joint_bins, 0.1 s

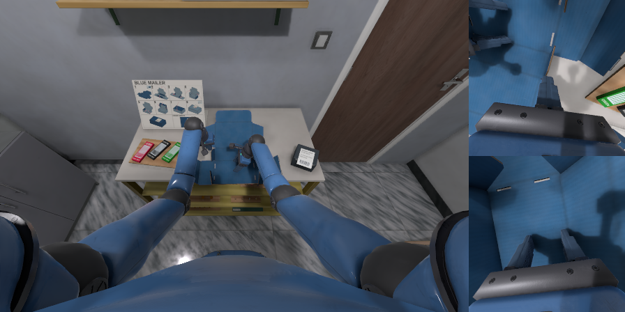R joints -12 33 51 25 -80 97, 604 -10 819, -1 43 -90, 100 2 0, 55. L joints -5 30 74 8 -90 9, 660 132 912, 24 -16 -96, -2 99 -17, 0. Torso joints 713. Base. Head 0 55. Camera 99 0 1629, 58 0 -82, 0 -100 0

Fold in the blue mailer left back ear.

128 128 128 128 128 128 152 128 128 127 128 128 128 0 128 128 128 128 128 128
